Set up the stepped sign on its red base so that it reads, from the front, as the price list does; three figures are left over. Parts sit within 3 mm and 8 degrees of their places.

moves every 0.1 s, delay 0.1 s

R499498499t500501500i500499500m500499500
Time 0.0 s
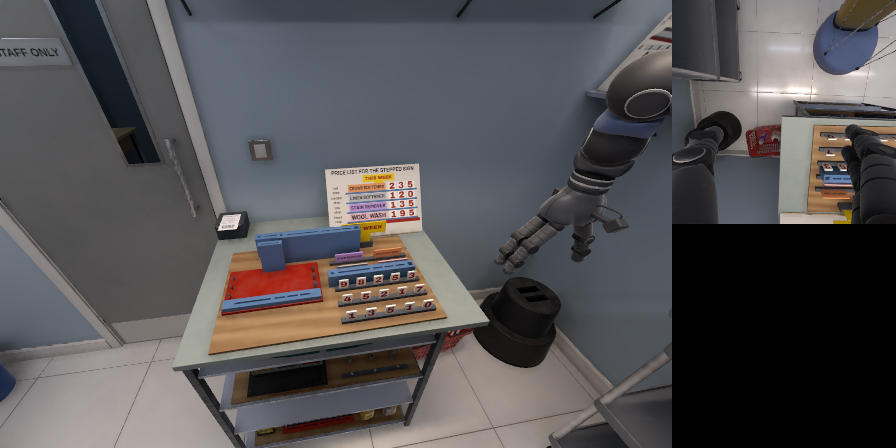C535 R617598360500600500401500487152t500408677i515590678m485590678e674489270 E493535

R499500499t500509500i500491500m500491500
R499501498t500512500i500488500m500488500e498496499
R499501498t500511500i500489500m500489500e497494498
Rt500509499i500490499m500490499
Rt500507499i500489499m500489499
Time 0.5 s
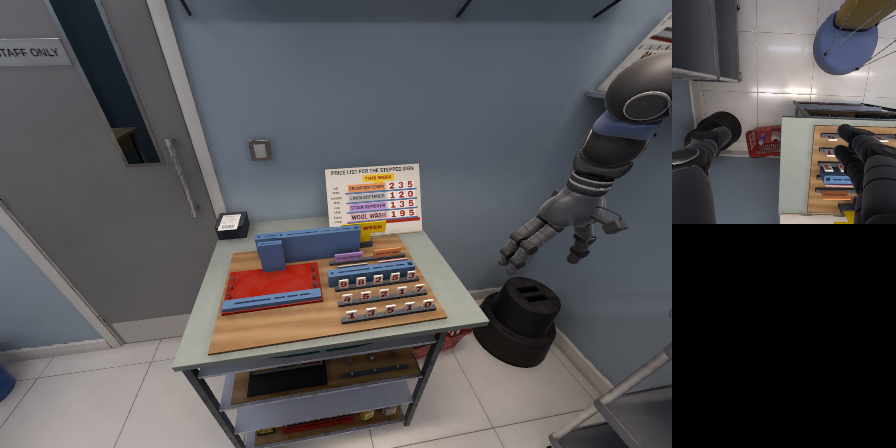C535 R617599360500600500401500487136t500420677i515578679m485578679e673487270 E493535

Rt500506500i500489500m500489500
Rt500506500i500488500m500488500
Rt500507500i500488500m500488500
Rt500508500i500488500m500488500
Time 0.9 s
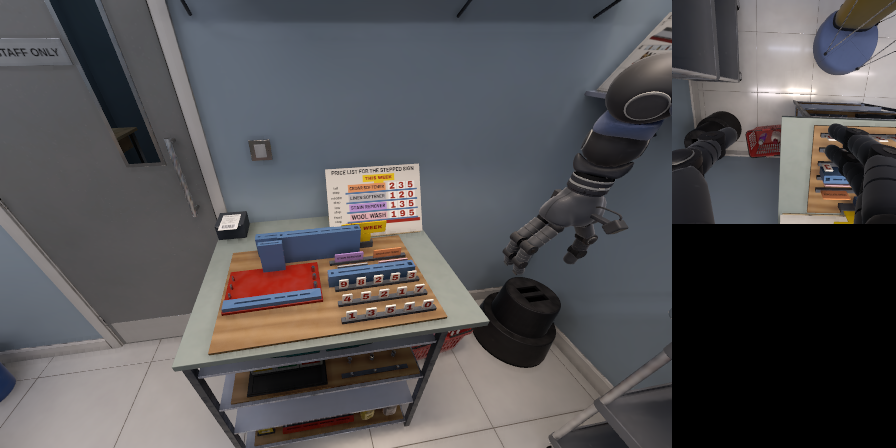C535 R617599360500600500401500487116t500428677i515566678m485566678e673487270 E493535

R497497498t500508500i500488500m500488500
Rt500509500i500488500m500488500
Rt500509500i500488500m500488500
R499498498t500509500i500488500m500488500
